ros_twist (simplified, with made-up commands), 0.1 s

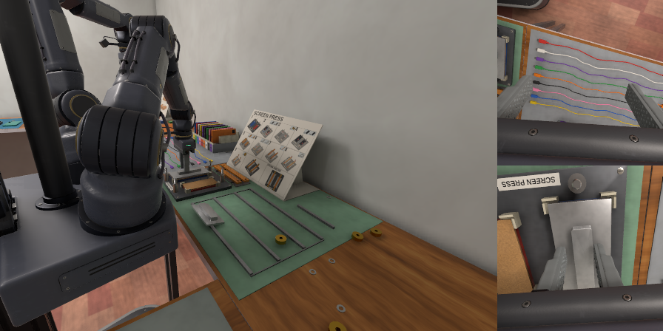R 385 188 57, 0 0 -100, 18 98 0, 32. L 321 482 364, 0 0 -100, 0 100 0, 110. Base. Camera -60 -624 408, 66 66 -35, 72 -69 4

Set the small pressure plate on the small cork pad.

right_twist: {linear: {x: -0.036, y: -0.128, z: 0.082}, angular: {x: 0.05, y: 0.00, z: 0.49}}
right_gripper: {position: 0.034}
left_twist: {linear: {x: 0.000, y: 0.000, z: 0.000}, angular: {x: 0.00, y: 0.00, z: 0.00}}
left_gripper: {position: 0.110}
cmd_vel: {linear: {x: 0.000, y: 0.000}, angular: {z: 0.00}}
